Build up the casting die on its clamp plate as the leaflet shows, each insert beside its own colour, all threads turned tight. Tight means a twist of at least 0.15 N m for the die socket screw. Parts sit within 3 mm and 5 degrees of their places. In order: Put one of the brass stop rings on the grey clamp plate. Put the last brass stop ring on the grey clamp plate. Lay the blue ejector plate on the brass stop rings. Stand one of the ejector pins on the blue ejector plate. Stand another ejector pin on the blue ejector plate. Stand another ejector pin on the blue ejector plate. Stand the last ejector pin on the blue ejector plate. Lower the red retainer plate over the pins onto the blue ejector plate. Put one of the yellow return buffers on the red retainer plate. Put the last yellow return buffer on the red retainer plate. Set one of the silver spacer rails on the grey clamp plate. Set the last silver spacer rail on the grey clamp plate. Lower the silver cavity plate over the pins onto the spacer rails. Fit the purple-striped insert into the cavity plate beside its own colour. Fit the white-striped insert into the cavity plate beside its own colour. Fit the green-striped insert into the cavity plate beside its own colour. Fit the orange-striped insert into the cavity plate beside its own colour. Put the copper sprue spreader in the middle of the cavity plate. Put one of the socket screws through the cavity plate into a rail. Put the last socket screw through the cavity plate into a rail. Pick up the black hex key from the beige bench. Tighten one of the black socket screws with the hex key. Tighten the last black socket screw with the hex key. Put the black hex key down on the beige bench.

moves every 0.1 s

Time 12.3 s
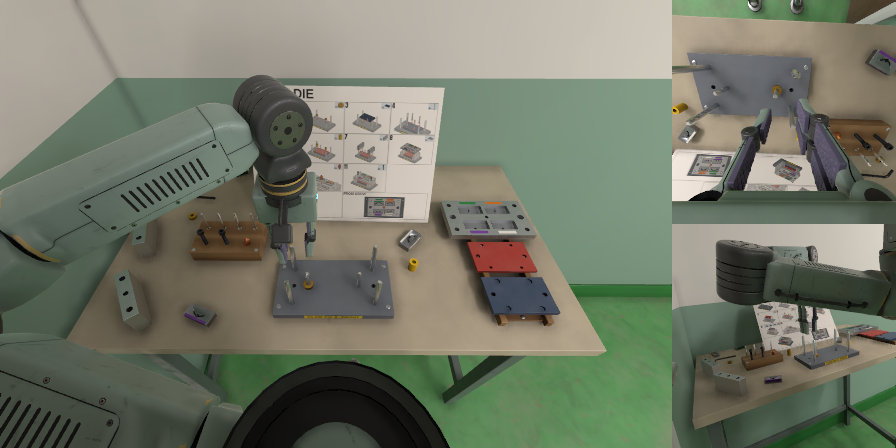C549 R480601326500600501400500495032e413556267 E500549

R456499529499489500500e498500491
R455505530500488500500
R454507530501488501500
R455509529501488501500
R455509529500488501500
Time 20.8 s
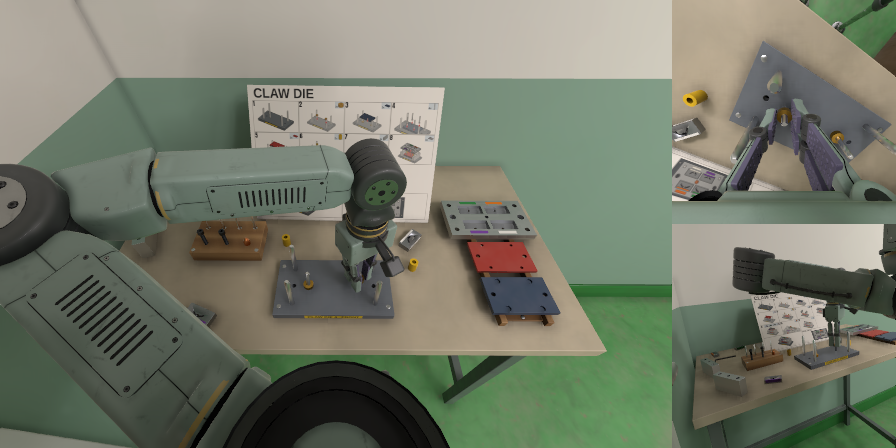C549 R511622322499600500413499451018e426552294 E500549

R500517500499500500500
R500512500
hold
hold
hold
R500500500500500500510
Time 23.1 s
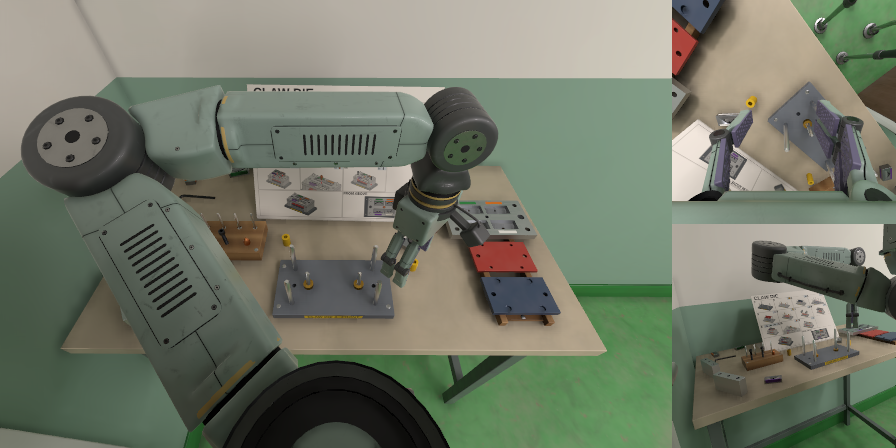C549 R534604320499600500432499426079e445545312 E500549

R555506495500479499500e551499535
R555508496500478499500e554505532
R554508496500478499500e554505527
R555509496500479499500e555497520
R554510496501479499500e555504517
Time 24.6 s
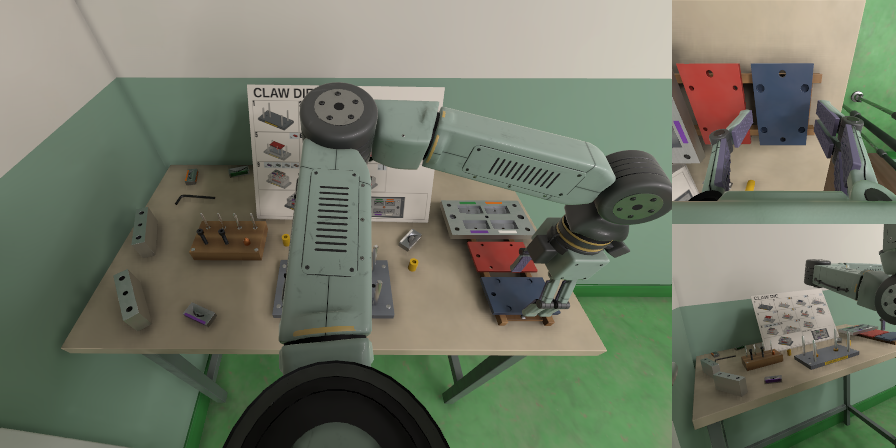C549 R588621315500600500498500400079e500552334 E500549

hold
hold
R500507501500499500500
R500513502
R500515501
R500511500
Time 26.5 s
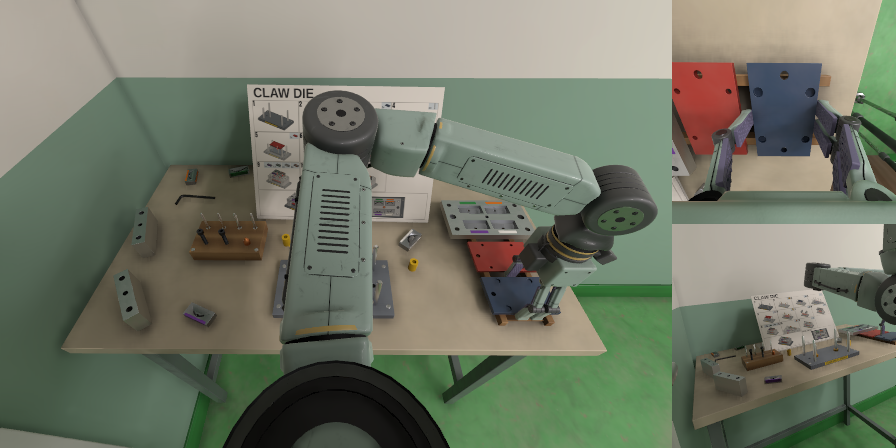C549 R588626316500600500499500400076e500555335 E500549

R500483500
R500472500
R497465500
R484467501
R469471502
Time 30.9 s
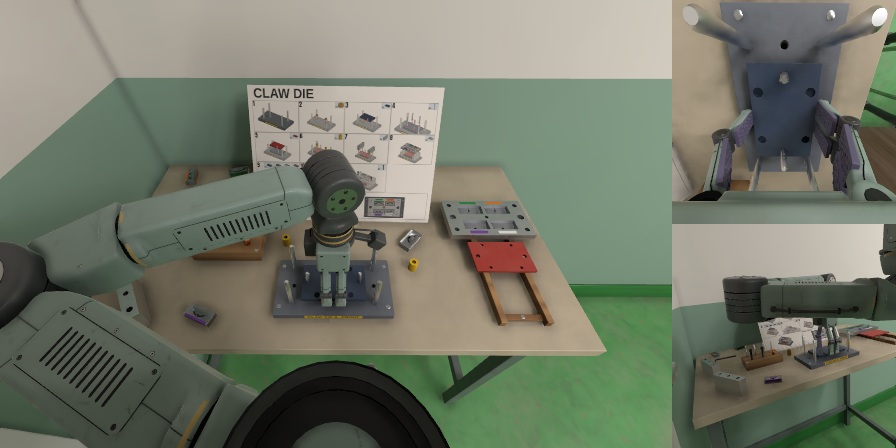C549 R498625322500600500499500400078e417568283 E500549

hold
hold
hold
hold
R500492500
R500485500
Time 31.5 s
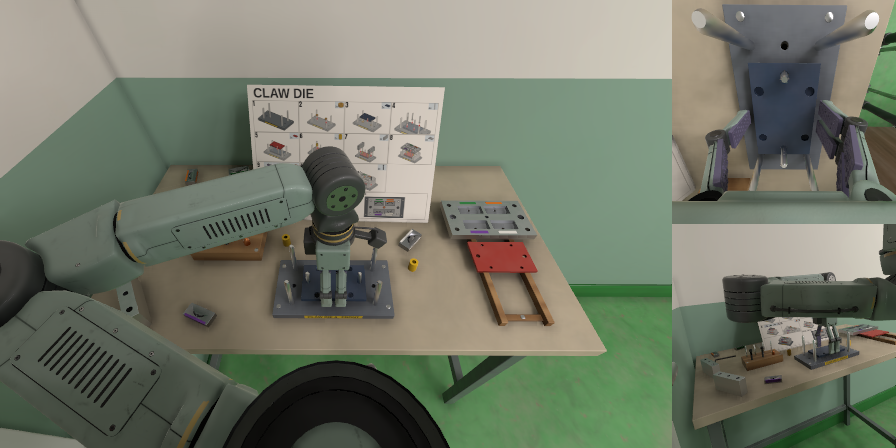C549 R498623322500600500499500400084e417567283 E500549

R500489500
hold
hold
R500488500500500500460
R498475501500500500460
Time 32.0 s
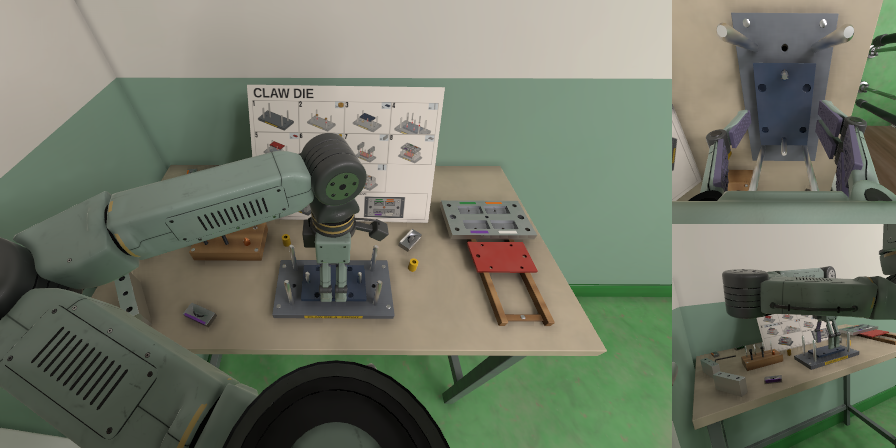C549 R498617322500600500499500400081e417564283 E500549

R490470506500500500460
R480471513500500500460
R468478520500500500460e495489481
R460484525500500500460e495485477
R455488528500500500465e496491481
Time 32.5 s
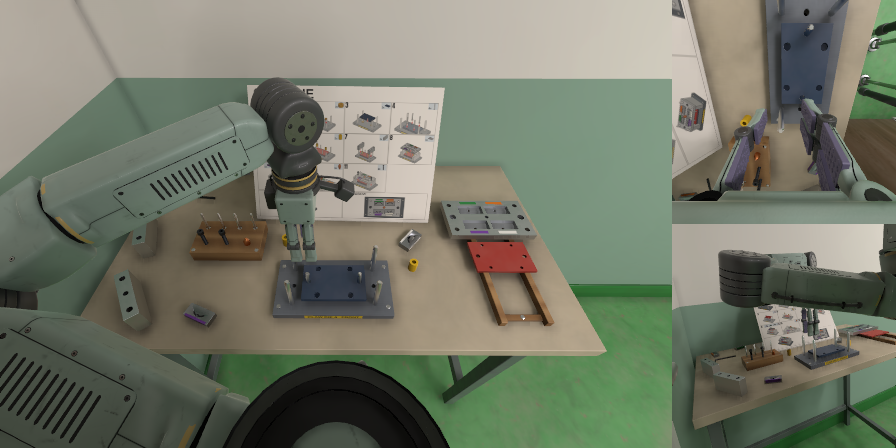C549 R483605332500600500499500400039e415558275 E500549

R456492528e497497487
R455494529e499488487
R454495529e501487492
R454496529
R456499528
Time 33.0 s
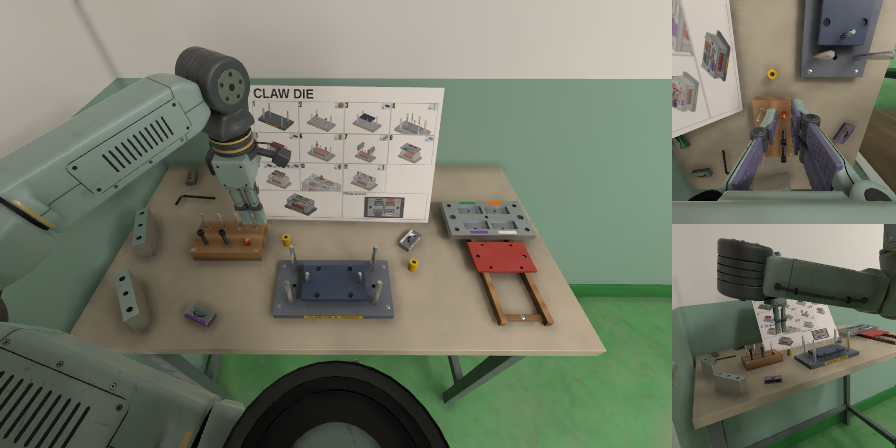C549 R458601348501600500499500400017e414555270 E500549

R457502527
R460506525
R472511518
R485515511
R495511505
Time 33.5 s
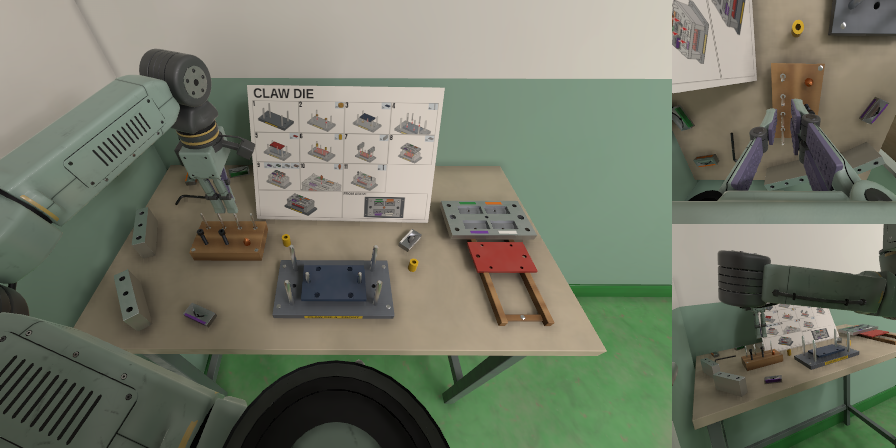C549 R443606357501600500499500400017e414558273 E500549

hold
hold
hold
hold
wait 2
R500510500
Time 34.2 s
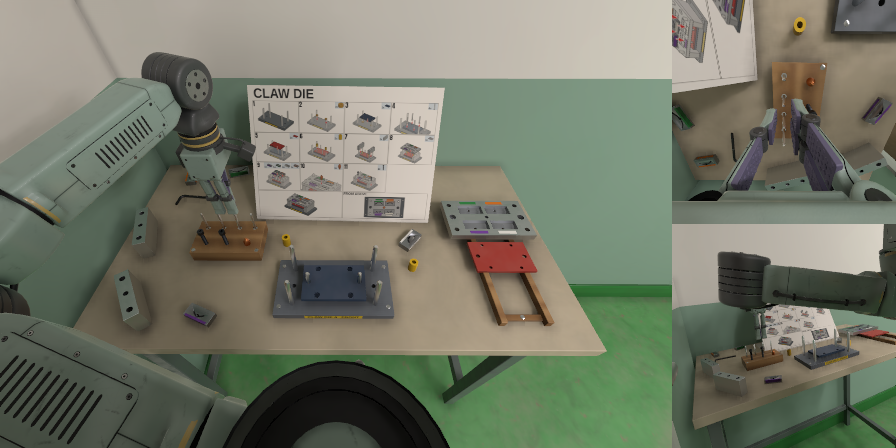C549 R443607358500600500499500400017e414559273 E500549

R500520500
R500521500
R500517500
R500510500
hold
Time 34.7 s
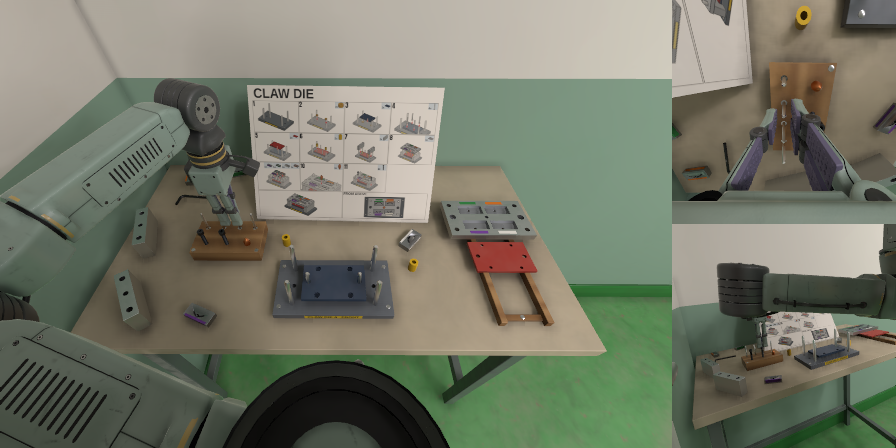C549 R443616358500600500499500400017e413563272 E500549

hold
hold
R500500500499500501483
hold
R500500500500500500500
hold
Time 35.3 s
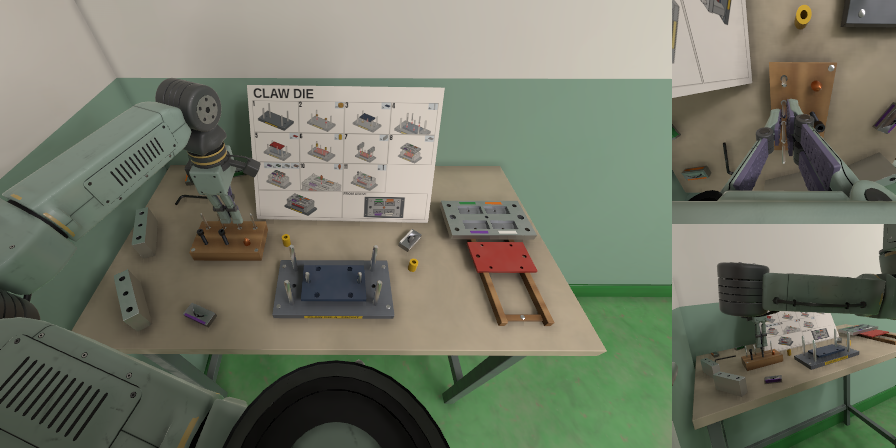C549 R443616358500600500499500400004e414563273 E500549

hold
hold
hold
hold
R500491500
R500481500
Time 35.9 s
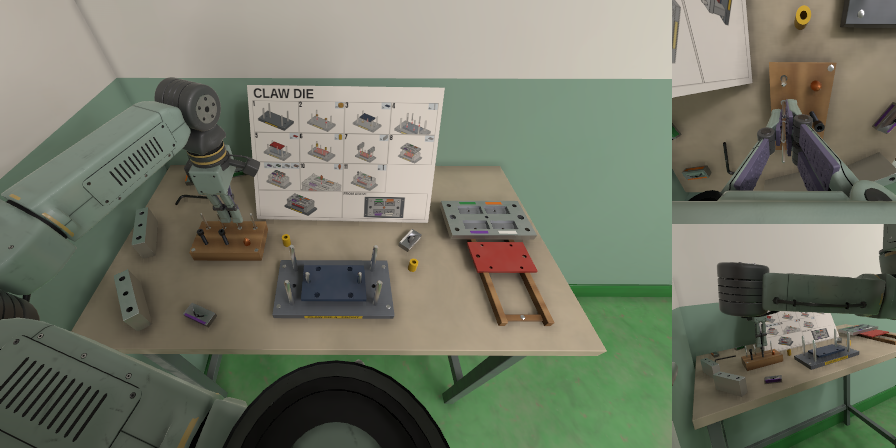C549 R443614358500600500499500400004e414562273 E500549

R502473499
R507472497
R520476491
R534483485
R543491481
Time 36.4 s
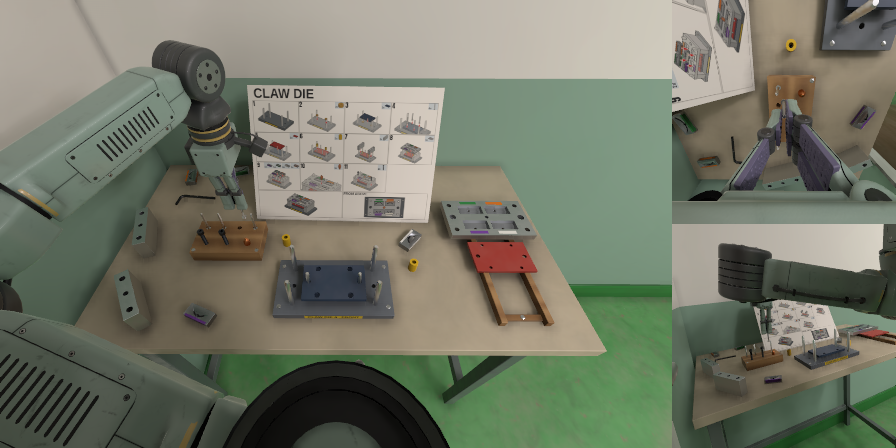C549 R451601354499600500499500400004e415555272 E500549

R545498479
R546502479
R547504479
R548505479
R548506479
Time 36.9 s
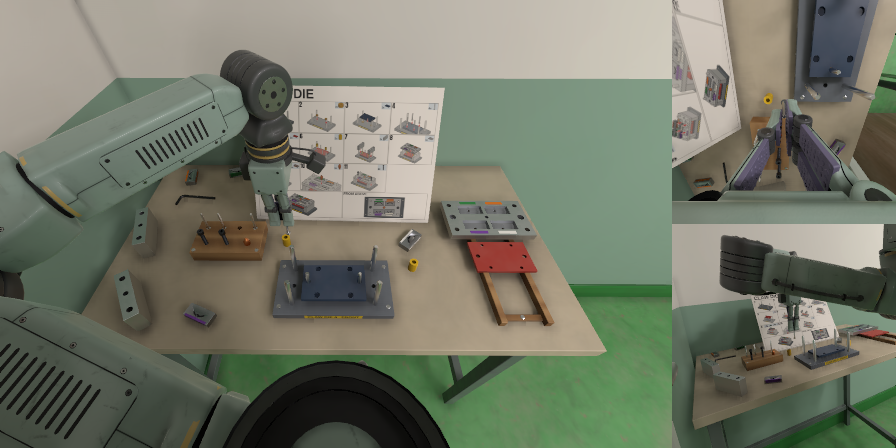C549 R476602342499600500499500400004e417552276 E500549

R547507479
R545508480
R545511480
R541515482
R528517488
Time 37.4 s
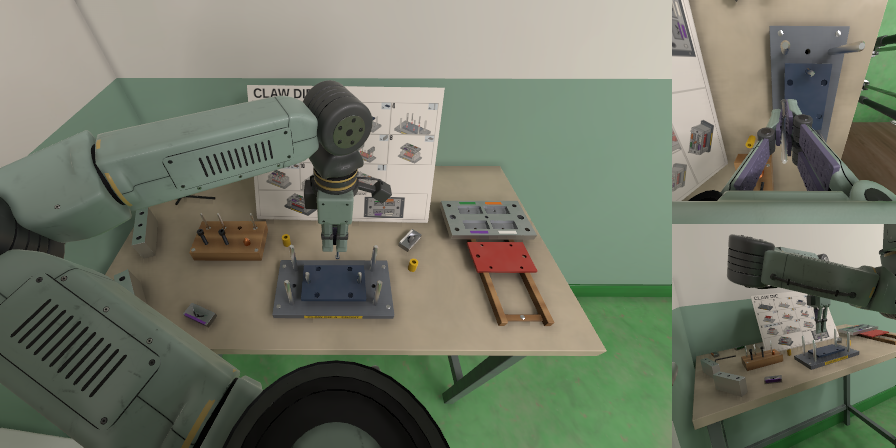C549 R501608331499600500499500400004e423548287 E500549

R515516493
R506510497
hold
R500500500
hold
hold
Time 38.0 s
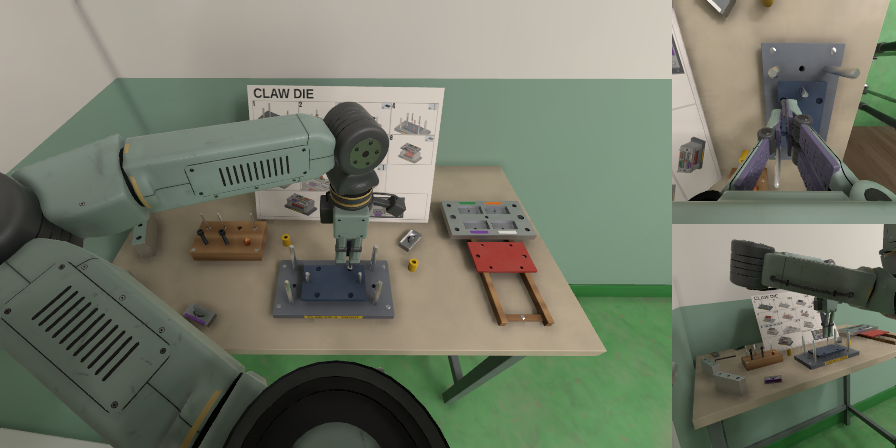C549 R505612329500600500499500400004e424550289 E500549

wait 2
R500501501
R500503501
R500505501
R500507500
hold
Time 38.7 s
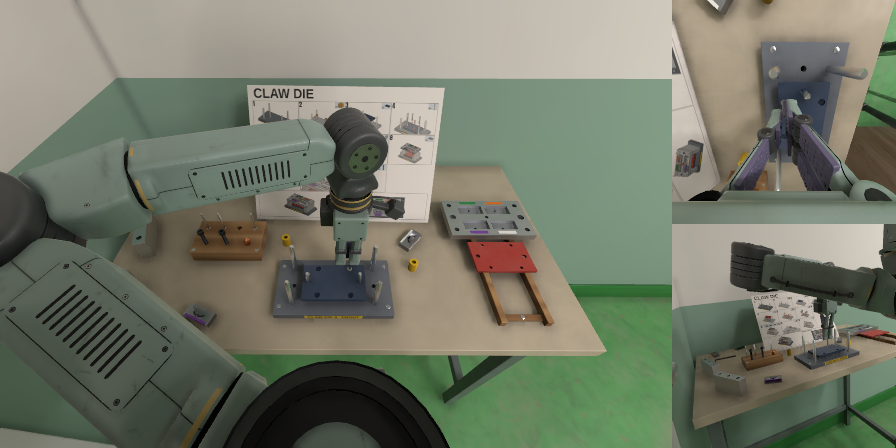C549 R505614329500600500499500400004e424550290 E500549

hold
hold
R500500500500500500510
R500500500500500500507
hold
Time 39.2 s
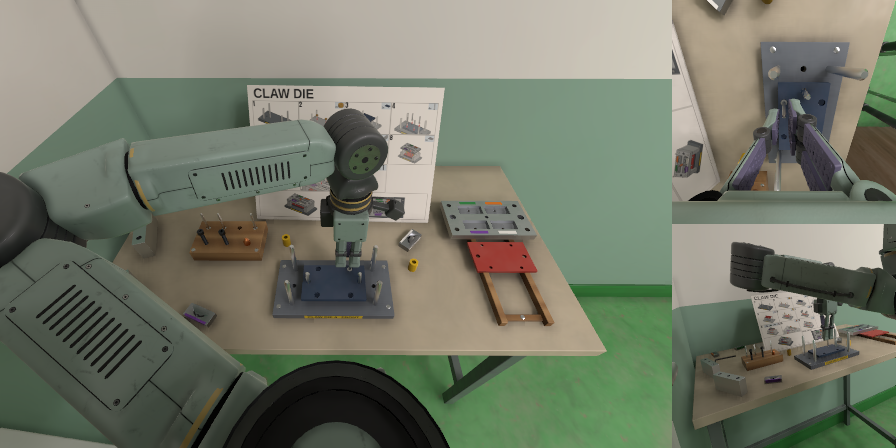C549 R505614329500600500499500400013e424551290 E500549

hold
hold
hold
R499488501500500500504
R495476503
R482474510
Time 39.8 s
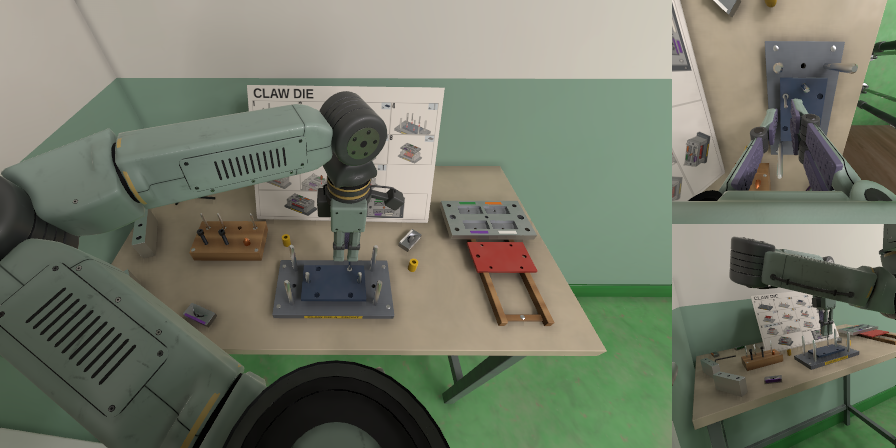C549 R503608330500600500499500400017e424549289 E500549

R468477517
R457484522
R453490524
R451494526
R451497526
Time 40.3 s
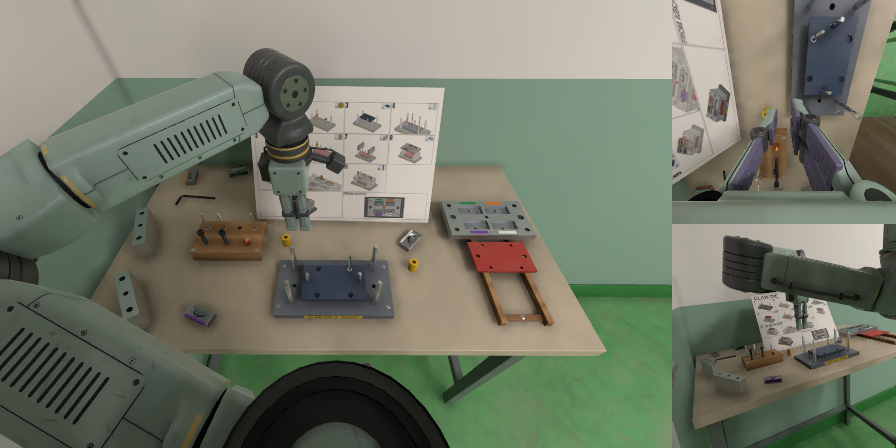C549 R479601343500600499499499400017e418551279 E500549

R450499526
R452500525
R453503524
R457508523
R470514517
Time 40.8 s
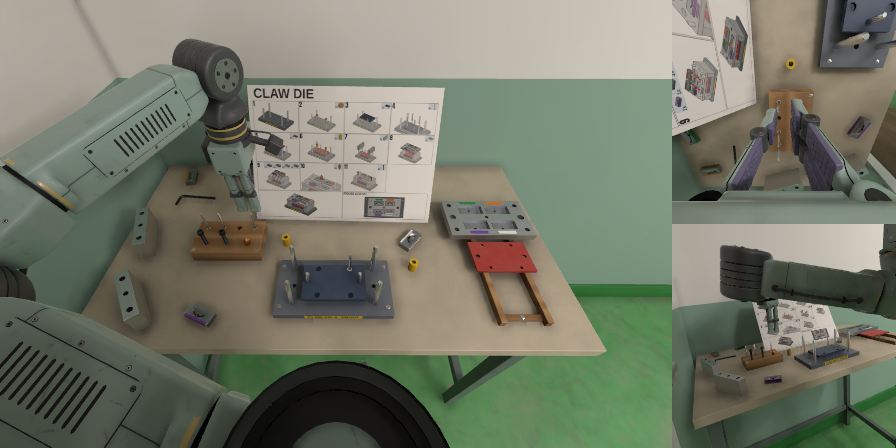C549 R454603356501600499499499400017e416556276 E500549

R484516509
R494511504
hold
hold
hold
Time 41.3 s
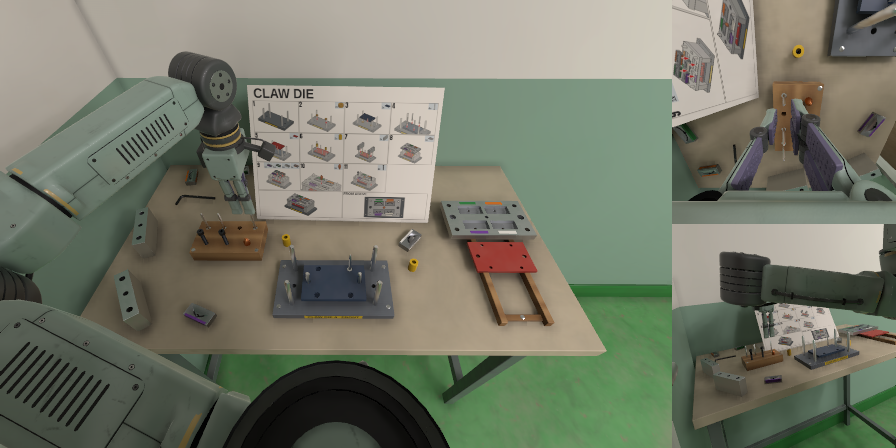C549 R452607358500600500499500400017e415558276 E500549

hold
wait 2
R501510500
R501519500
R501521500
R501517500
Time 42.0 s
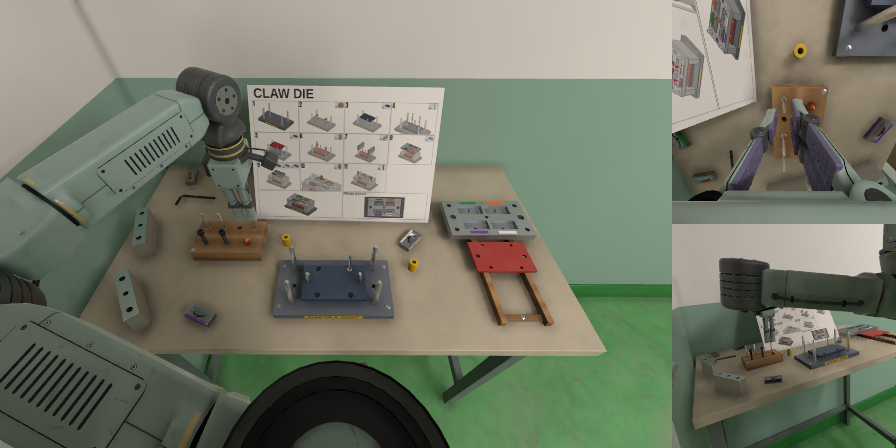C549 R452613358500600500499500400017e415561276 E500549

R500510500
hold
hold
hold
R500500500501500500483
hold
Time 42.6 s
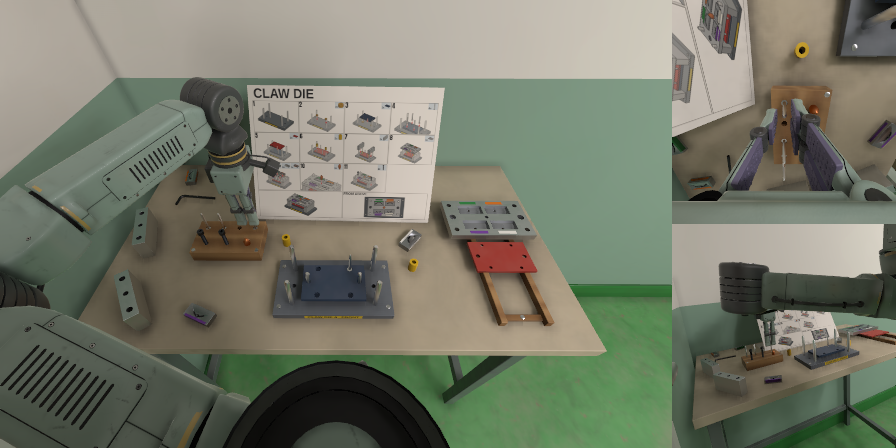C549 R452616358500600500499500400016e415562276 E500549

hold
hold
hold
hold
hold
hold
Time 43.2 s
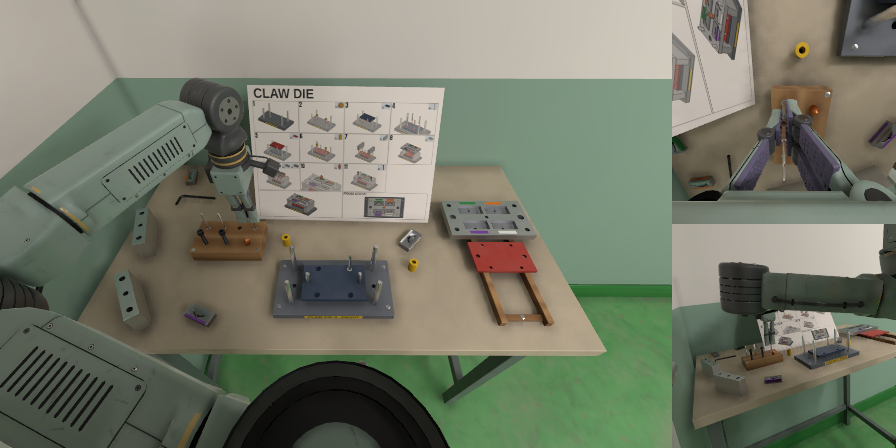C549 R452616358500600500499500400004e415562276 E500549

R501491499
R503481497
R513476490
R524476482
R533482476
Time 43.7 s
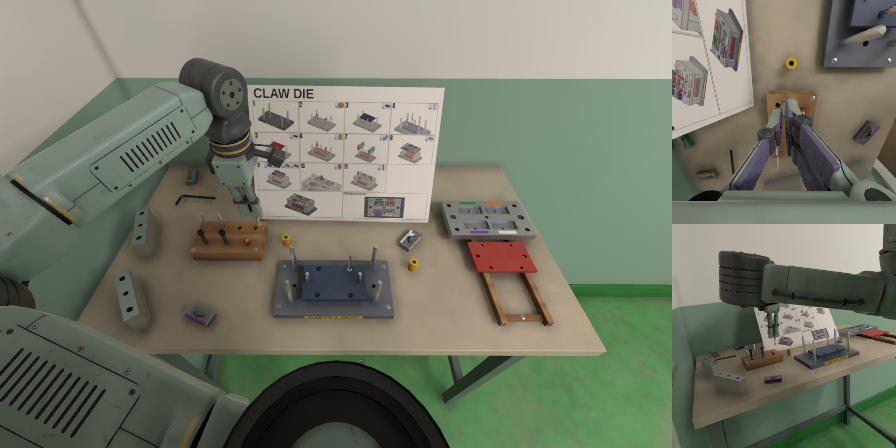C549 R458606353499600501499501400004e415557274 E500549

R538488472
R540493470
R541496469
R541500469
R540504470
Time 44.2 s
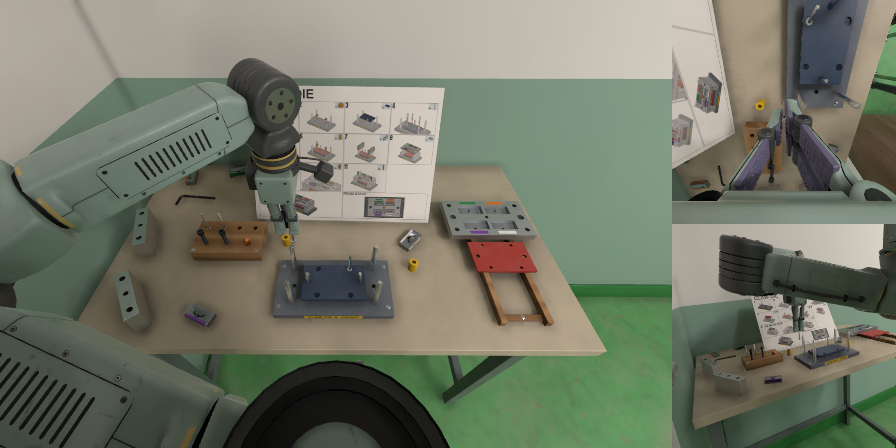C549 R479603337499600501499501400004e416552273 E500549

R531510477
R522516485
R512520492
R504520497
R500512500
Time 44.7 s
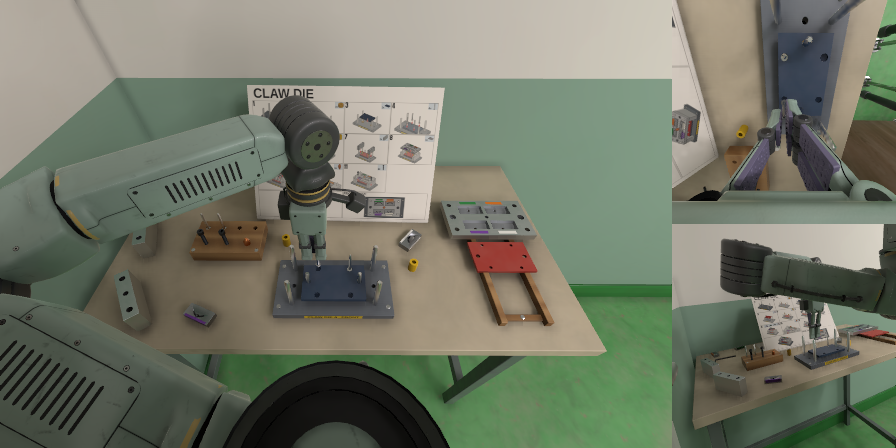C549 R489611329500600500499500400004e416554276 E500549

R500504500
hold
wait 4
R500501500
R500503501
R500506501
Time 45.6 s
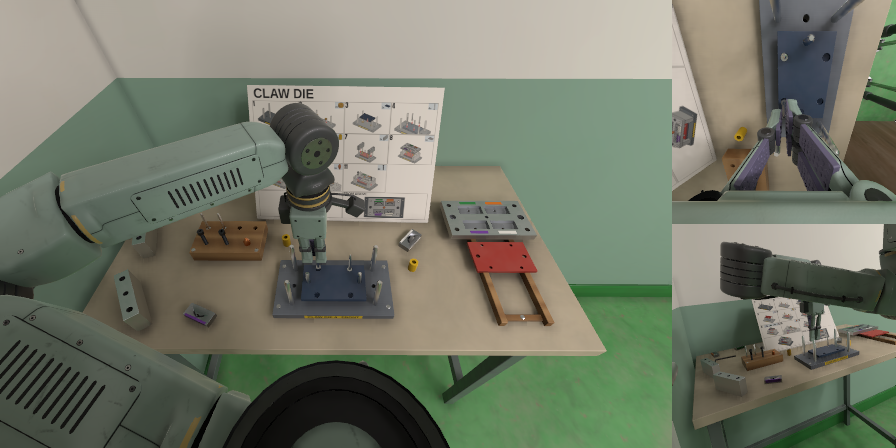C549 R489613329500600500499500400004e416554276 E500549

R500507500
hold
hold
hold
R500501500500500500510
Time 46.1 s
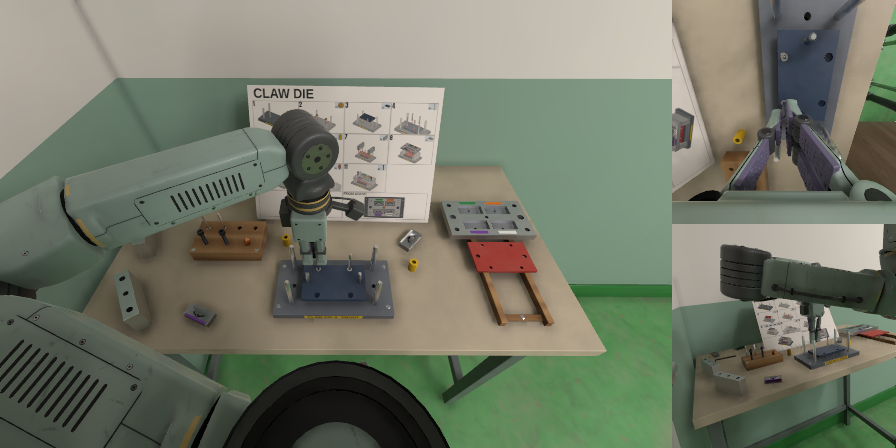C549 R489614329500600500499500400004e416555276 E500549

R500501500500500500507
R500500500
hold
hold
hold
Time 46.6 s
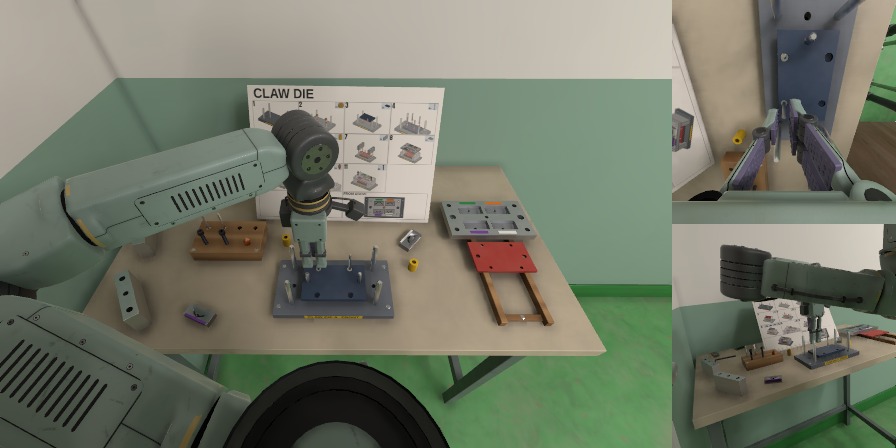C549 R489614329500600500499500400013e416555276 E500549

hold
hold
hold
hold
hold
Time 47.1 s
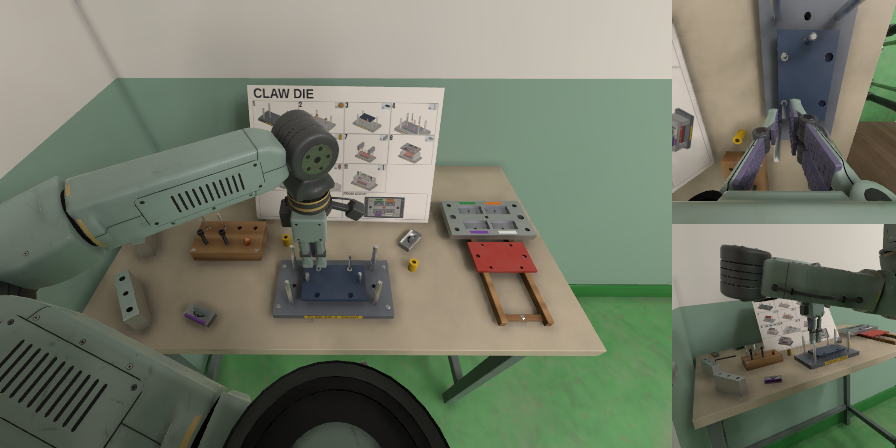C549 R489614329500600500499500400013e416555276 E500549

hold
hold
hold
hold
R499489500500500500504
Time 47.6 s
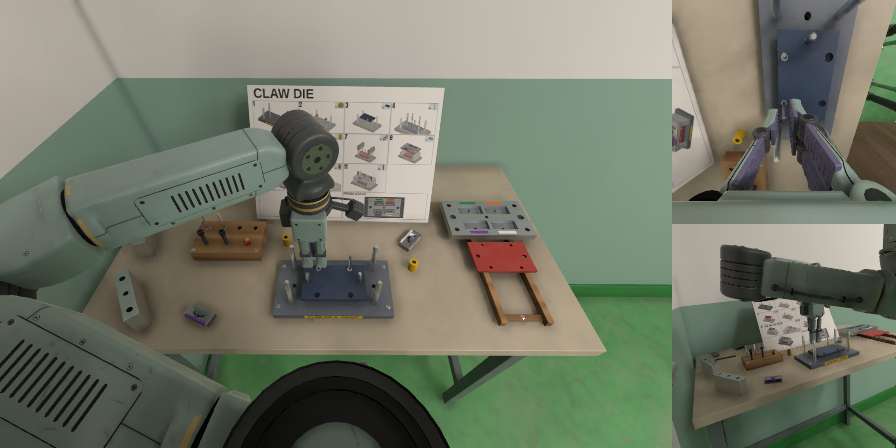C549 R489614329500600500499500400013e416555276 E500549

R496478502
R486475507
R474478513
R464483518
R459489521
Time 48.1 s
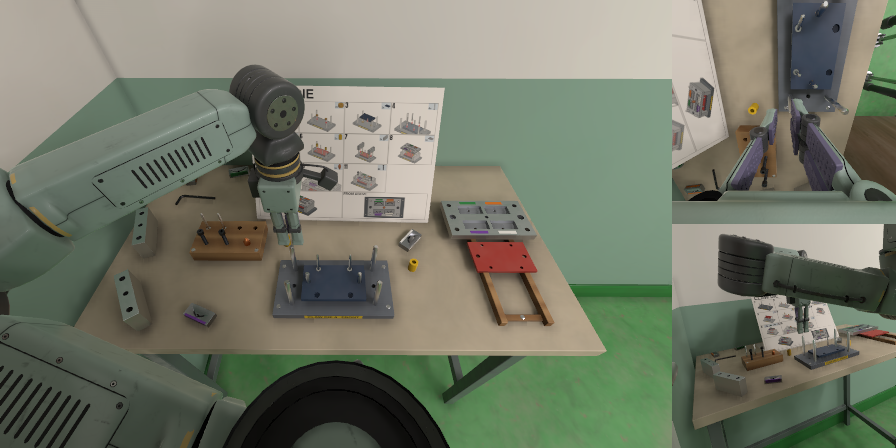C549 R477602336500600500499500400017e415553271 E500549

R457494522
R457496522
R456497522
R456499522
R455500523
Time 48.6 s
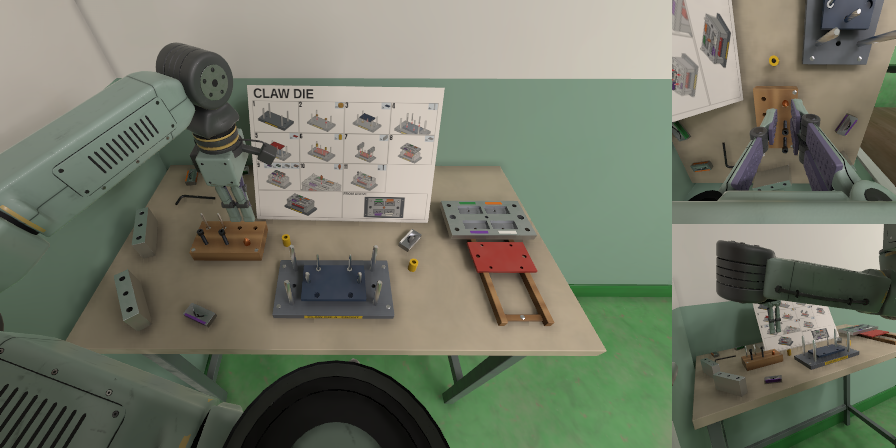C549 R455601347501600500499500400017e414556268 E500549

R458501522
R460505521500500501500
R464509519
R476513513
R488515506
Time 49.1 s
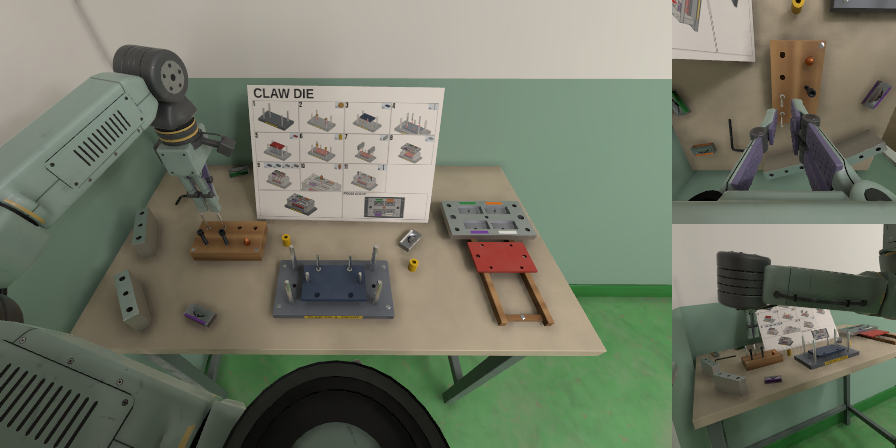C549 R434605357500600499499499400017e414559271 E500549

R496510503
hold
hold
hold
hold
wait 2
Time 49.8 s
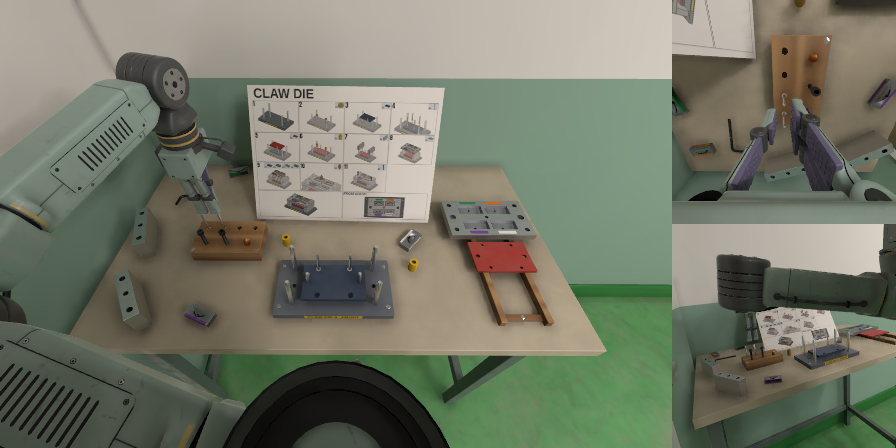C549 R434606358500600500499500400017e414560271 E500549

R501510499
R501520499
R500522500500501499500
R499517500
R500510500
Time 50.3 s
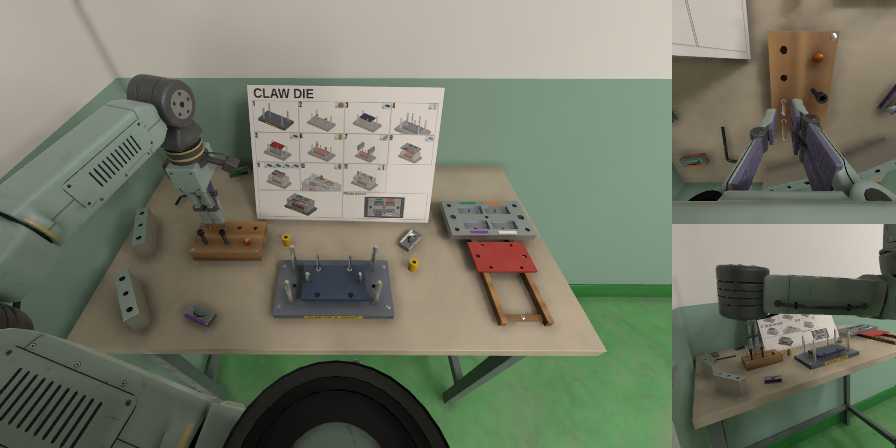C549 R434615358500600500498500400017e413564270 E500549

hold
hold
hold
R500500500500500500483
hold
hold
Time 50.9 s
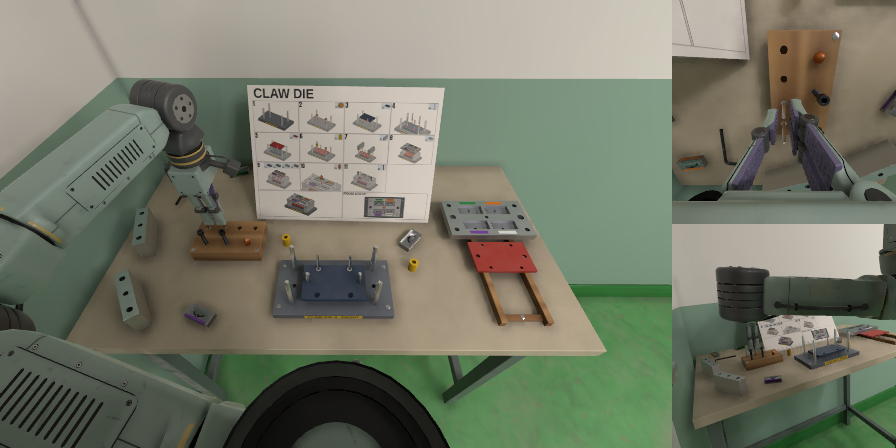C549 R434616358500600500498500400011e413565270 E500549

hold
hold
hold
hold
hold
R501491499
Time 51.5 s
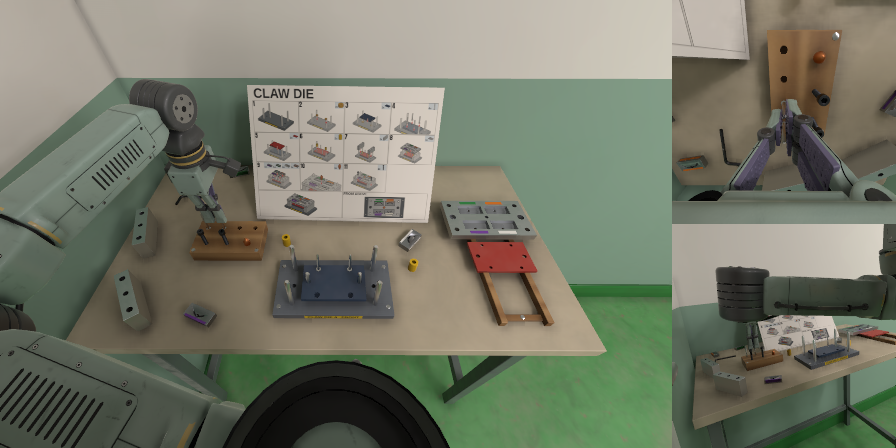C549 R434616358500600500498500400004e413565270 E500549

R504482497
R514477489
R525478480
R533483474
R538489470
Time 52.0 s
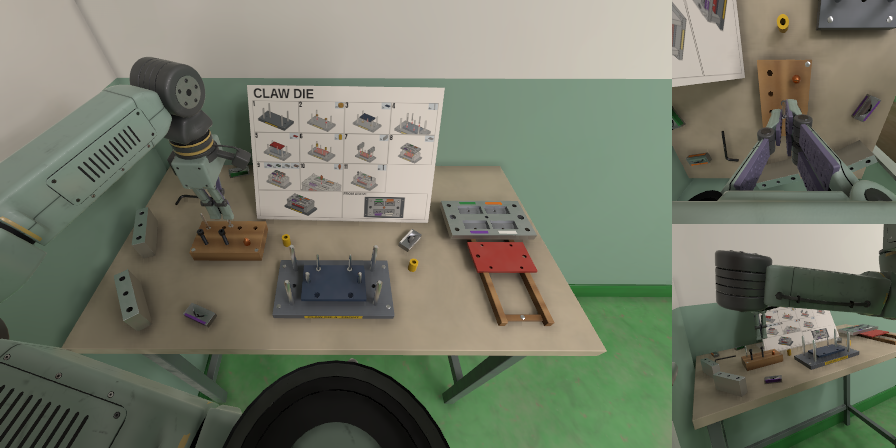C549 R444605350500600501498501400004e412559266 E500549

R539494469
R541495469
R541497469
R541498469
R541499469499499499500
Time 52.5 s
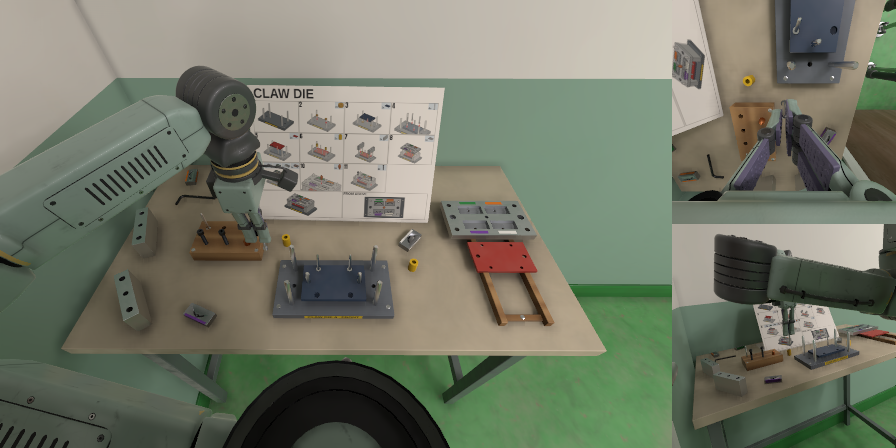C549 R466603333500600501498501400004e412555261 E500549

R541500469
R541502468
R538505470
R531511476
R522516484
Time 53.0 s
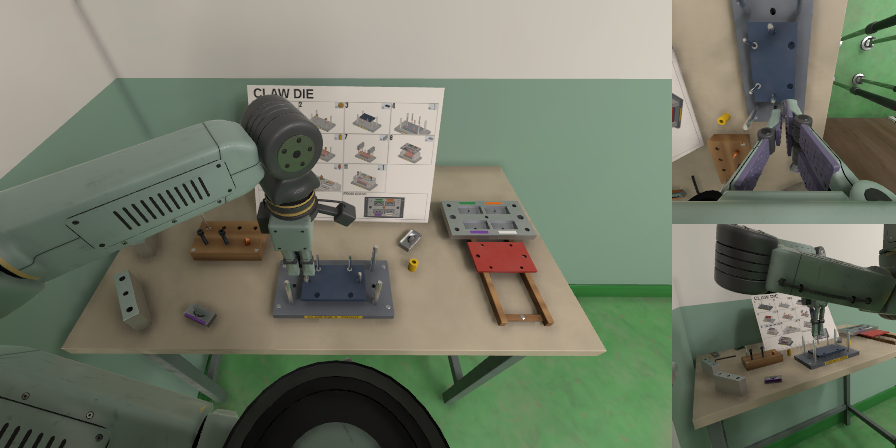C549 R486605317500600500499500400004e414552263 E500549

R512519492
R504518498
R500511500
R500504500
hold
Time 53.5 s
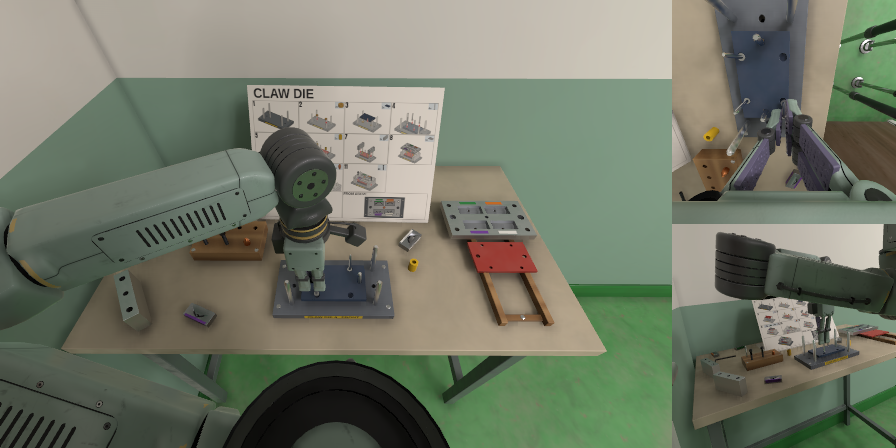C549 R489612315501600500499500400004e413554265 E500549

hold
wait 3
R500501501
R500502502
R500504501
R500506500
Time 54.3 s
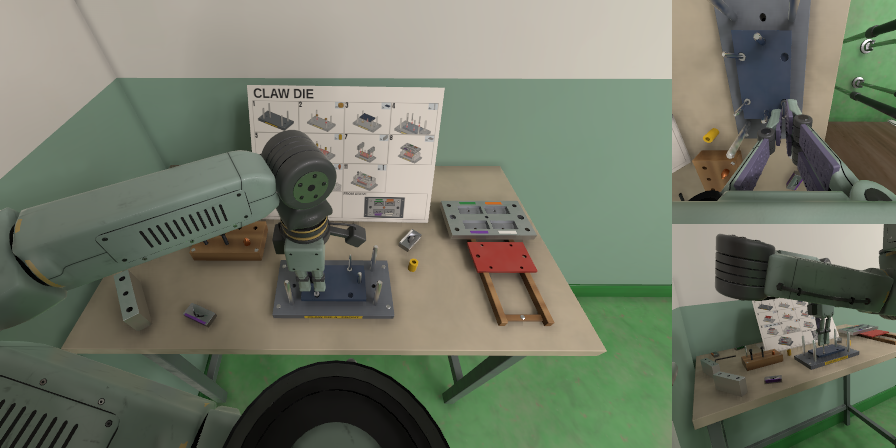C549 R489614315500600500499500400004e413554265 E500549

R500505500
hold
hold
hold
R500500500500500500510
R500500500500500500507
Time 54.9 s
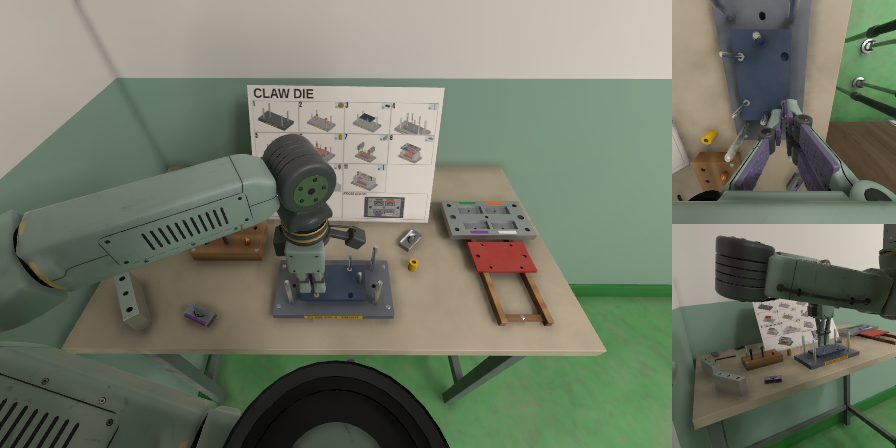C549 R489614315501600500499500400005e413555265 E500549

hold
hold
hold
hold
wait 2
R500488500500500500504
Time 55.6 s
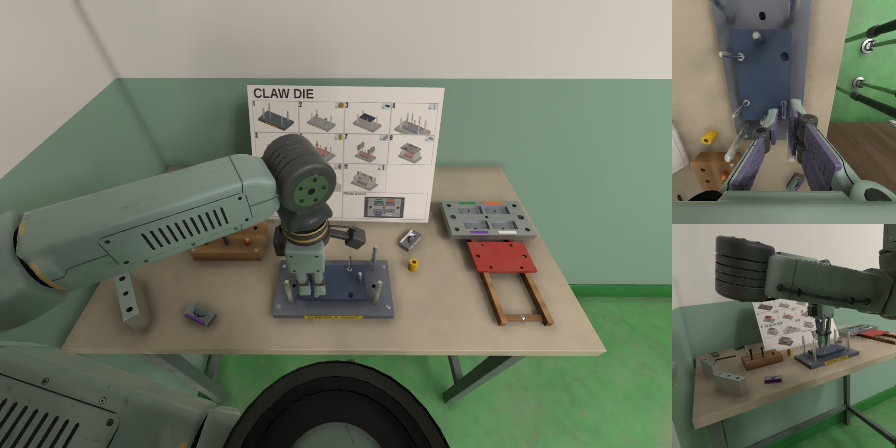C549 R489614315500600500499500400013e413555265 E500549

R498476501
R489472507
R479476514
R468482521
R460488526
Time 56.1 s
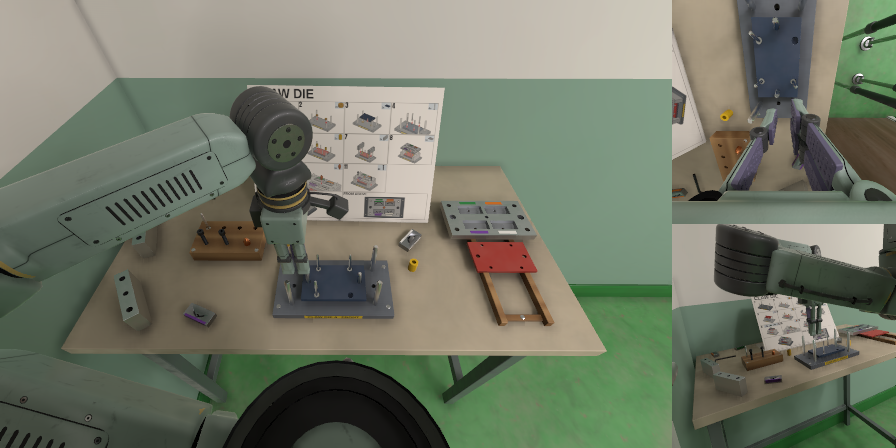C549 R480602321501600500499500400017e413553261 E500549

R456493529
R456497529
R455499530
R456500529e502492499
R457500529e504484500
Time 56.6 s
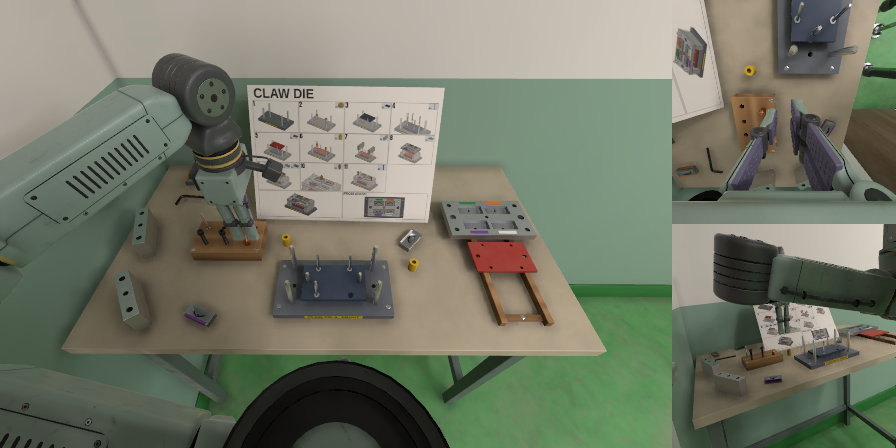C549 R457600337502600499499499400017e412555259 E500549

R455500529e503492505
R455502530
R457504530
R459506528
R461510526
